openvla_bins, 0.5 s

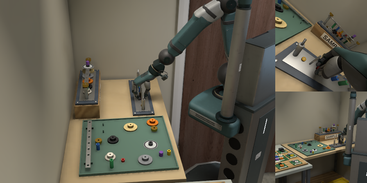R 19 26 1601, 0 87 50, -100 -2 4, 8, tips 15 34 125, 24 57 125, 7 58 126. Base. Camera 1641, 0 -87 -49

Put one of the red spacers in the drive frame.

128 128 128 128 128 128 54 128 124 127 128 131 128 128 130 127 128 128 128
